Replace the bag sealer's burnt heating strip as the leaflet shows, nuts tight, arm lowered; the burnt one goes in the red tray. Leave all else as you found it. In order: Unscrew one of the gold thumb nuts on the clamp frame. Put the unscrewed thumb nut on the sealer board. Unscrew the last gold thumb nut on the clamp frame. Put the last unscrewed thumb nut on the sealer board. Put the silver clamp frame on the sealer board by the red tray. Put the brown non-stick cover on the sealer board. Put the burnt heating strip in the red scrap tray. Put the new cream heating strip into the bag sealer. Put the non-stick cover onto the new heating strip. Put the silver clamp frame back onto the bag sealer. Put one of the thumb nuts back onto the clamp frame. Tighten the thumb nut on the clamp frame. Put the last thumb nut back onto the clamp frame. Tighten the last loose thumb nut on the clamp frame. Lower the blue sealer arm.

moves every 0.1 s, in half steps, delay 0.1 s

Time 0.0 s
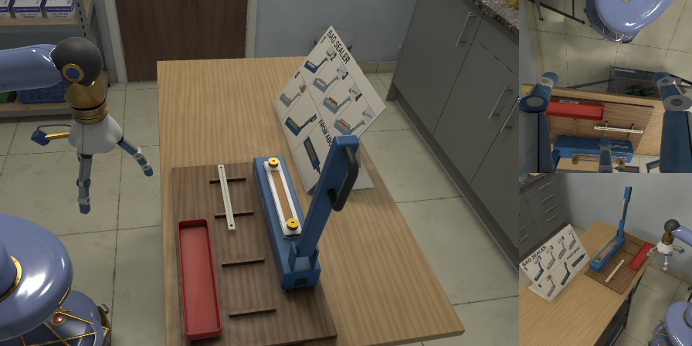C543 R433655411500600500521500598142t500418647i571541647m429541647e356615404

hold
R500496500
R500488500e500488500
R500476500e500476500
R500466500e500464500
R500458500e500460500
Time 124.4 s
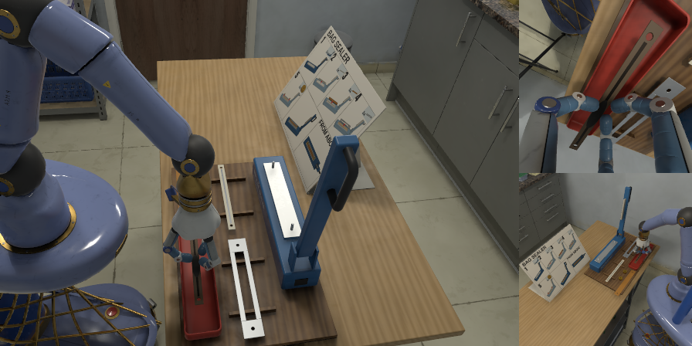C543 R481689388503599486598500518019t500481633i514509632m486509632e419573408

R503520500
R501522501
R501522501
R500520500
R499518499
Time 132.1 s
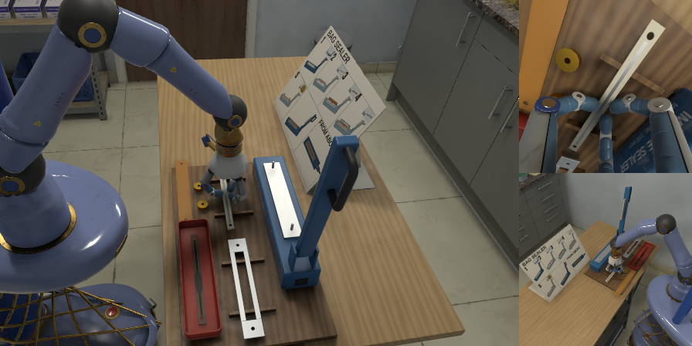C543 R493700446500600500598500518016t500481632i512508631m487508631e436582425

R500486500
R500484500
R500482500
R500482500
R500484500
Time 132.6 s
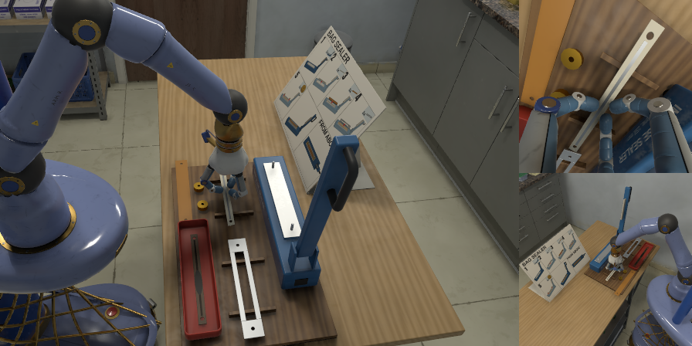C543 R493696446500600500598500518016t500481633i512508631m487508631e434581424

hold
hold
hold
R510488496
R521474490
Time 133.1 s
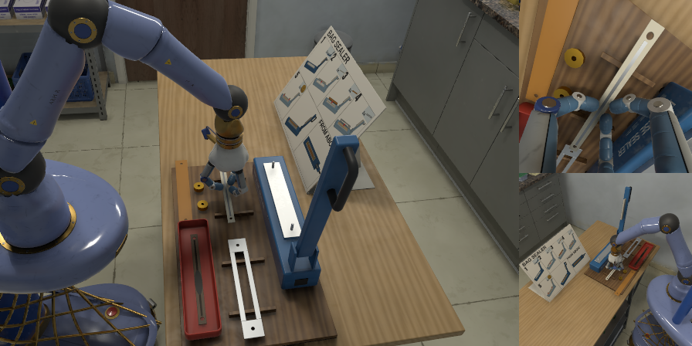C543 R493694446500600500598500518016t500481633i512508631m487508631e433580424

R538454484
R555438478499500501500
R573442470497500500500
R586456463
R591474460
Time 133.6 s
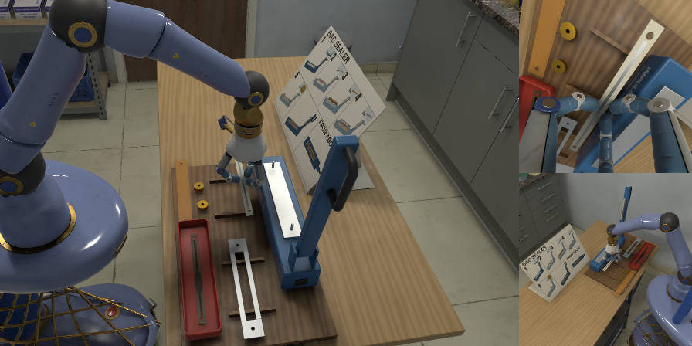C543 R505682441500600499598500518016t500481633i512508631m488508631e436581421

R587488462499500499500
R566496472
R541498484
R518498493
R506500497499500499500
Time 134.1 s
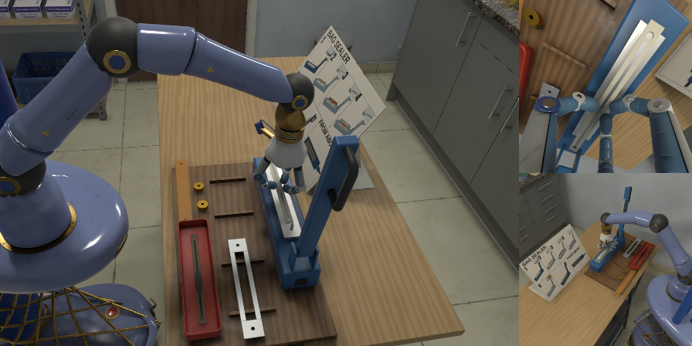C543 R524678433500600498598500518016t500481633i512508631m488508631e448591419

hold
hold
hold
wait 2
R500502500
R503504500499500499500
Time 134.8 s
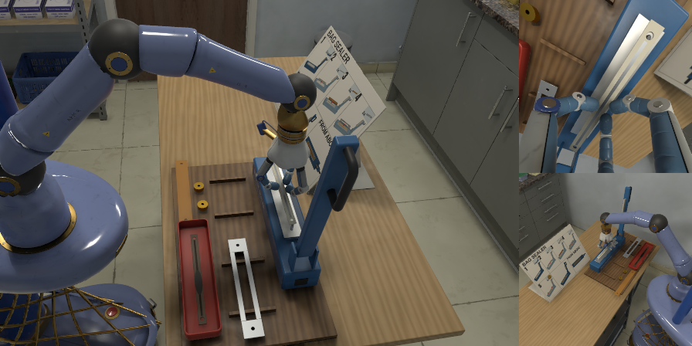C543 R525678433500600498598500518016t500481633i512508631m488508631e448591419

R501504501
R501504501497500500500
R501504501
hold
R499502501499502499500
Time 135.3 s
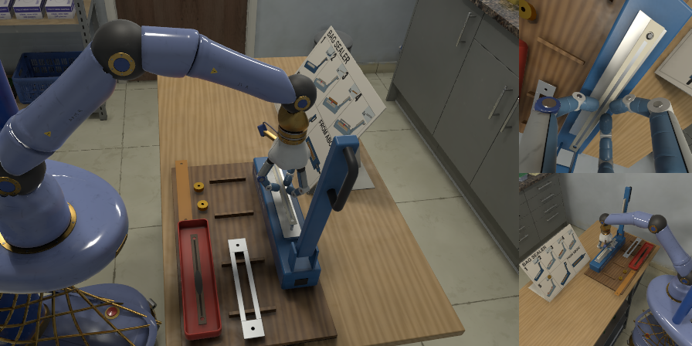C543 R526679433501600496598500518016t500481633i512508631m488508631e449592420

R499504501
hold
R500502500
hold
hold
hold
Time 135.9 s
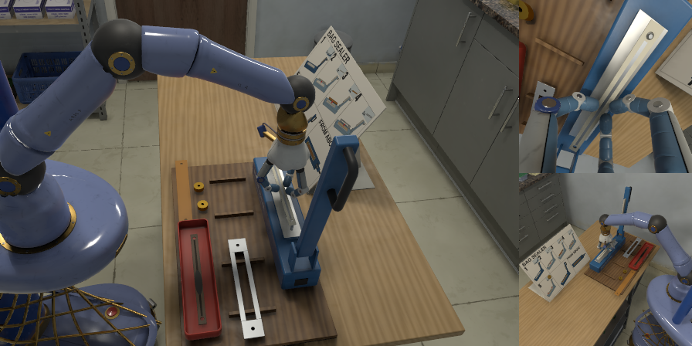C543 R525680433501600495598499517016t500481633i512508631m488508631e449592421

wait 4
R501502499500498500500
R501504499501498501500
hold
R500502500503500500500
R500502500
R500502500503500500500
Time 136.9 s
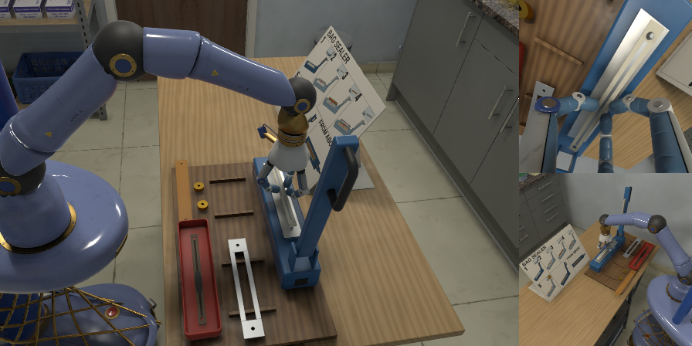C543 R526681433501600497598500518016t500481633i512508631m488508631e449592420

R500504500
R500504500503500500500
hold
hold
hold
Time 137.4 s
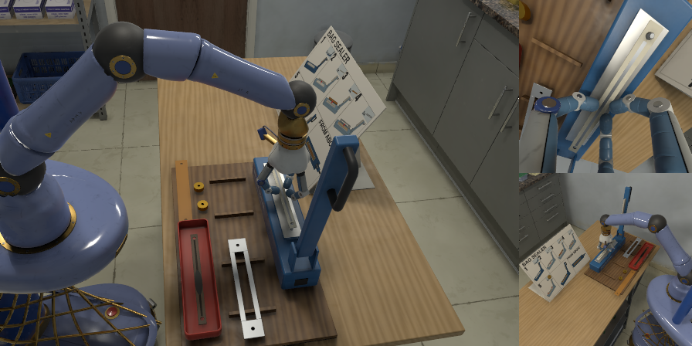C543 R526681433501600499598499518016t500481633i512508631m488508631e450592419

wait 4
R500502500501500501500
R500506500
R499510499
R499512499
R500512500
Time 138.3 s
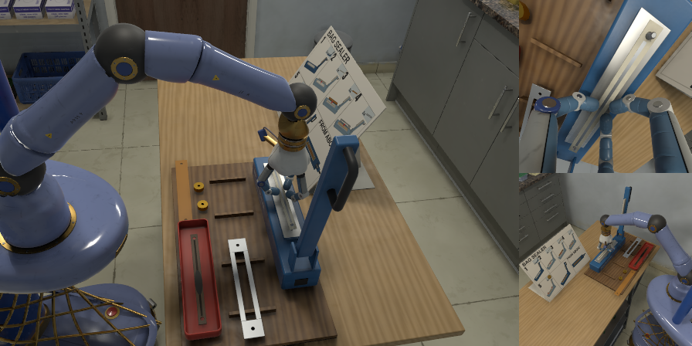C543 R526683433500600499598500518016t500481632i512508631m488508631e450593419

R500508500
hold
hold
Rt500503499m502498499
Rt500499500i503501501m497500501
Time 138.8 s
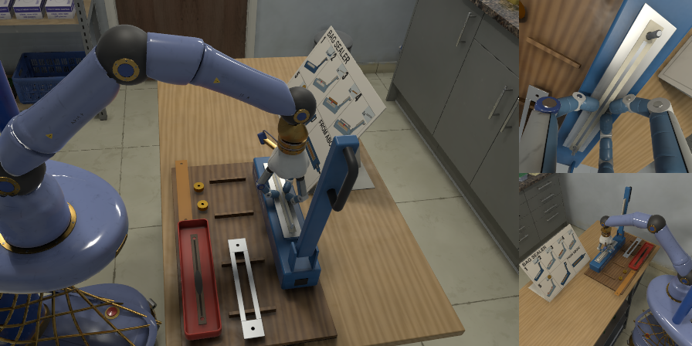C543 R526685433500600499598500518016t500481633i512508631m488508631e451593419

Rt500491501i511505502m489505502
Rt500486502i516508503m484508503
Rt500487501i514508502m486508502
Rt500493501
hold
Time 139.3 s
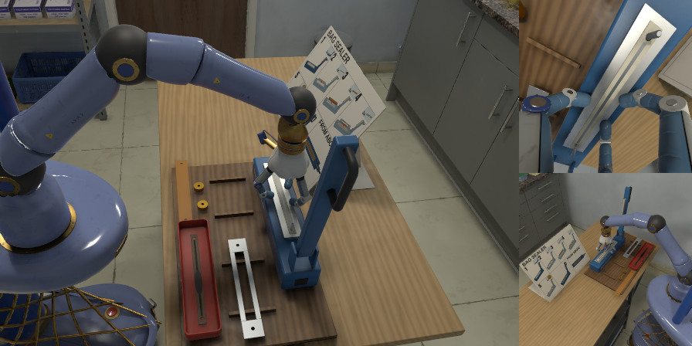C543 R526685433500600499598500518047t500468634i527515634m473515634e451593419

hold
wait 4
R500498500
R500496500
R500492500
R500478500
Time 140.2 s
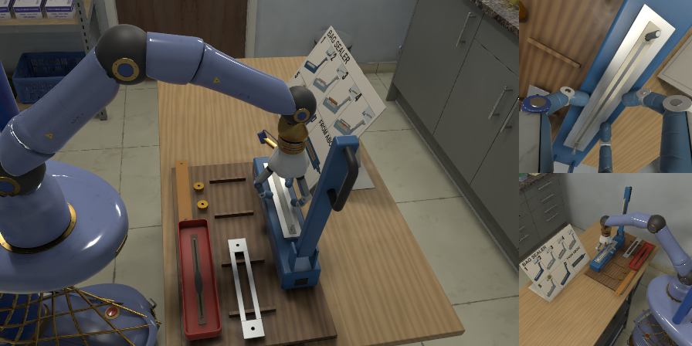C543 R526684433500600499598500518051t500467635i529517634m471517634e451593419

R496462501
R476462507
R454474514
R428488522
R410502527501500501500
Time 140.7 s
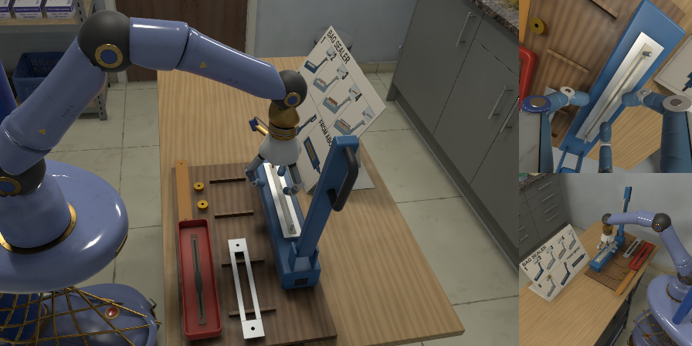C543 R519677435501600500598499518051t500467635i529517634m471517634e445588419

R404514530
R404524530
R406530528
R407534527
R409538528
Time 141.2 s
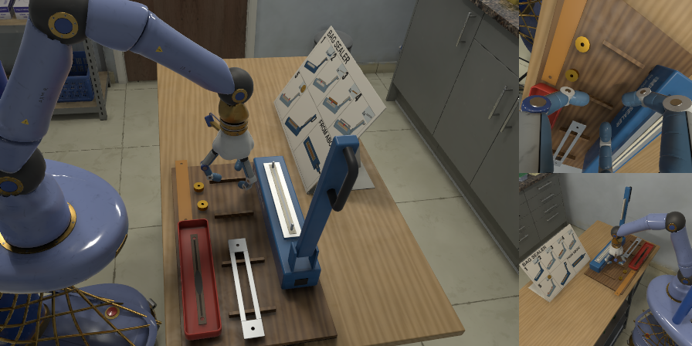C543 R493682443501600500598499518051t500467635i529517634m471517634e429577420

R411538528
R414536525
R421532524
R441524518
R463514512
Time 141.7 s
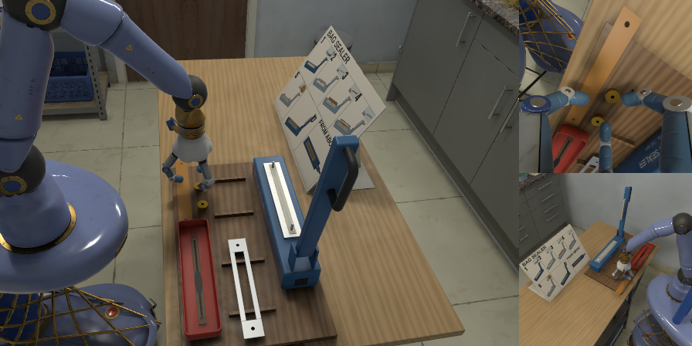C543 R470692450501600500598499518051t500467635i529517634m471517634e419573422

R483506506
hold
hold
hold
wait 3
R499512499
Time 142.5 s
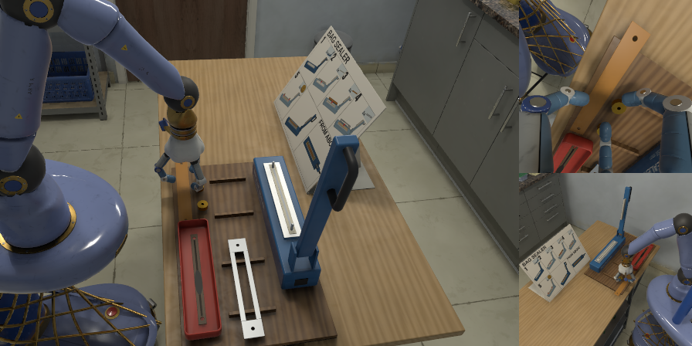C543 R467694452500600500598500518051t500467635i529517634m471517634e418573423

R499522499
R499528499
R499528499
R499522499
R499518499
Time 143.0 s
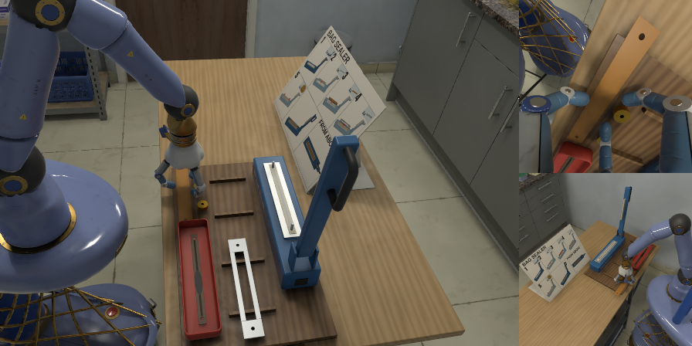C543 R466699451500600500598500518051t500467635i529517634m471517634e422575424

R500516500
R500514500
hold
Rm500500501
R500506500
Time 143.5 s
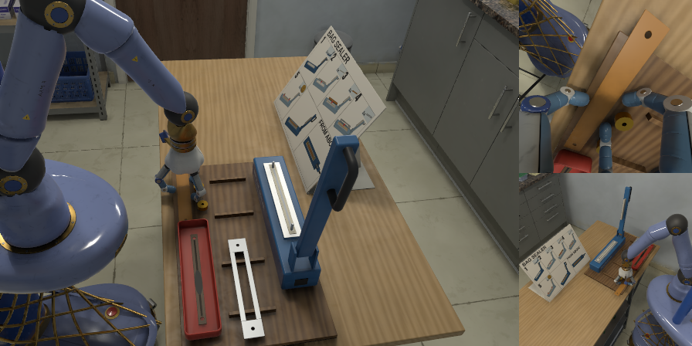C543 R466703451500600500598500518051t500467634i529517634m471517634e424576425

hold
Rt500503499i497498499m503498499
Rt500509499i492495499m508495499
Rt500504500i497498500m503498500
Rt500501499i497498498m504498498
Rt500500498i497498497m504498497
Rt500501498
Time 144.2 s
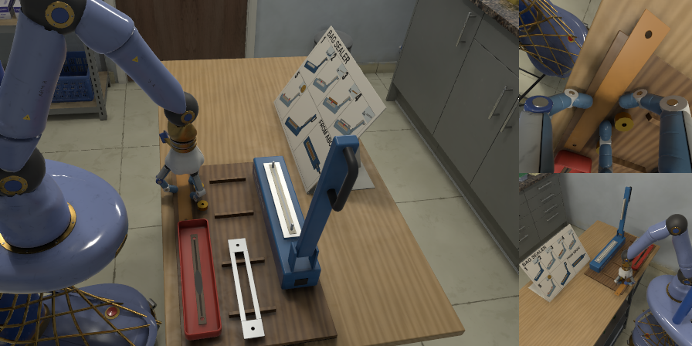C543 R466703451500600500598500518042t500471633i525515633m474515633e424576425

Rt500505499i495496499m505496499
Rt500506499
Ri495495499m504495499
Ri496495498
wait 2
R500498500t500506498i498494498m502494498
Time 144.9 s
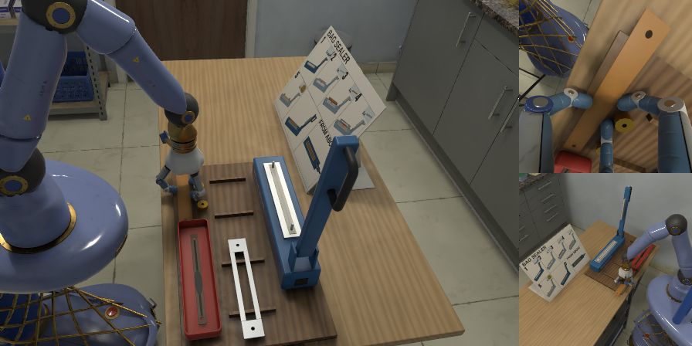C543 R466703451500600500598500518037t500471632i521514632m479514632e424576425

R500492500
R500488500
R500486500
R500482500
R500480500
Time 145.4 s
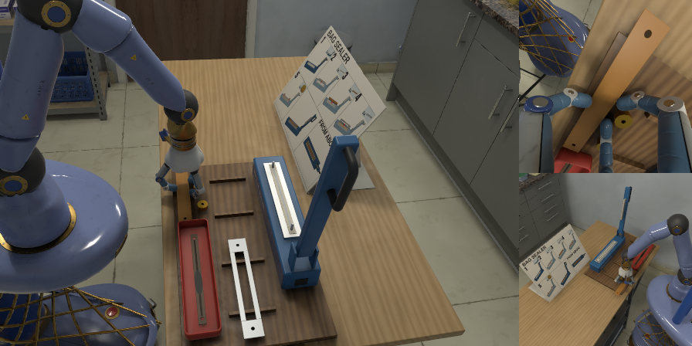C543 R466701451500600500598500518037t500471633i521514632m479513632e423575425

R500478500i499494498m501494498
R500478500
R500480500
R500484500
R500490500
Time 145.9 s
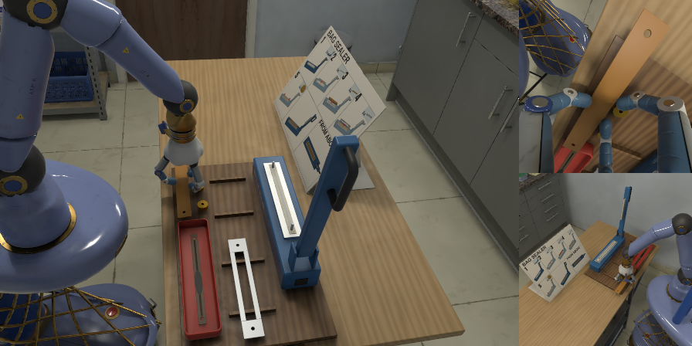C543 R466695451500600500598500518037t500470634i521513632m479513632e418573423

hold
Rt500508495i500495499m500495499
hold
R503498497
R514494494
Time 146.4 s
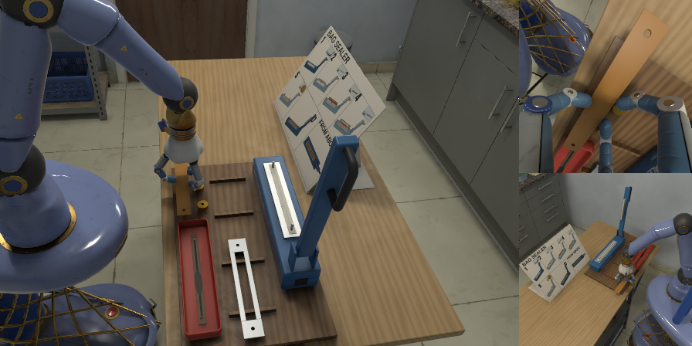C543 R466694451500600500598500518037t500470633i521513632m479513632e418573423

R531488491
R555480484497500500500
R576470476
R591466472
R596464470
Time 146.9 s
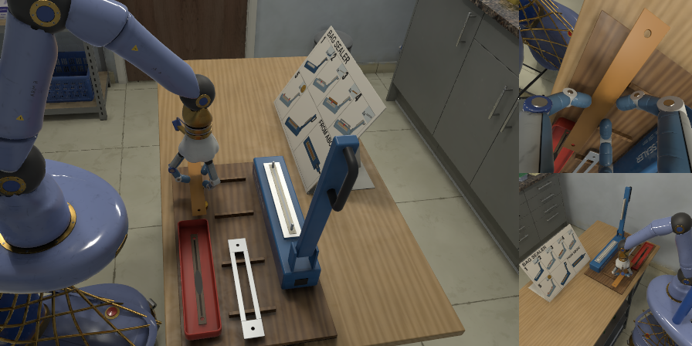C543 R478689448500600499598500519037t500470633i521513632m479513632e422574422

R596464470499500499500
R597466469
R600472469
R600478469499498499500e555536503
R597486471
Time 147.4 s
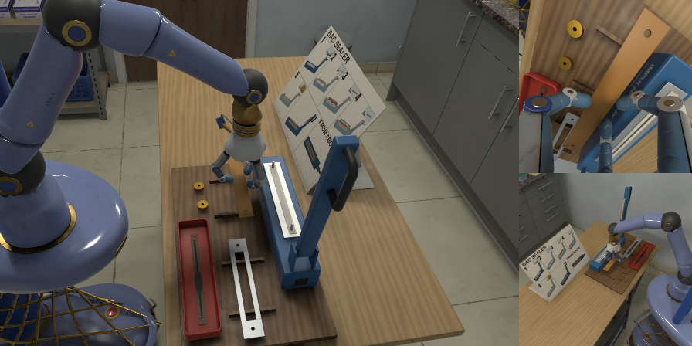C543 R504680439500600499598501518037t500470633i521513632m479513632e435581420

R590492473
R569496478
R542496485
R518498495
hold
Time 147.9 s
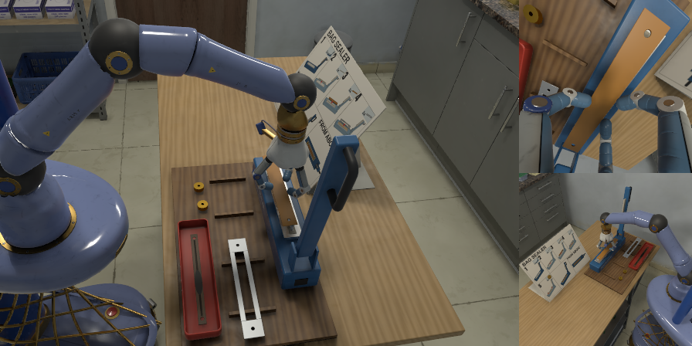C543 R525678433499600498598501519037t500470633i521513632m479513632e449591420

R500500500500500497500
R500498500
R500498500499500499500
hold
hold
